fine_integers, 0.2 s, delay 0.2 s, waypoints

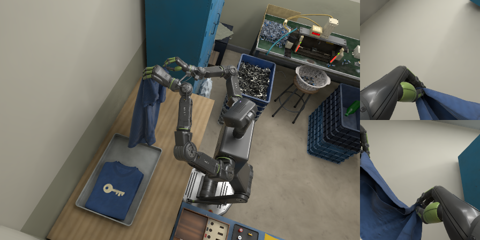R 551 -257 1388, 85 42 -32, 45 -27 85, 0, tips 17 49 120, 24 59 126, 4 53 124, -12 50 122, -28 52 109. L 575 -20 1561, 84 -11 -53, -52 7 -85, 0, tips 13 -43 124, 22 -50 126, 3 -51 125, -12 -47 122, -28 -48 109. Base. Camera 237 773 2490, 9 -53 -84, -95 -30 9
55126,-25651,138819,16066,16203,15589,0,1707,4866,12048,2405,5921,12616,402,5333,12411,-1226,5007,12186,-2806,5236,10946,57470,-2019,156058,-15169,17203,-9572,0,1275,-4273,12444,2213,-4990,12557,307,-5143,12527,-1236,-4661,12189,-2780,-4846,10891,0,0,0

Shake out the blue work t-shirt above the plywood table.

55148,-24070,136819,16252,15978,16789,0,1875,6901,10938,1991,3823,11722,456,4706,12097,-1227,5094,12188,-2791,5322,10947,57925,-3449,157058,-15140,17145,-9614,0,1953,-7708,10664,1839,-2924,11588,470,-4081,11995,-1237,-4656,12190,-2772,-4843,10891,-1,-1,0
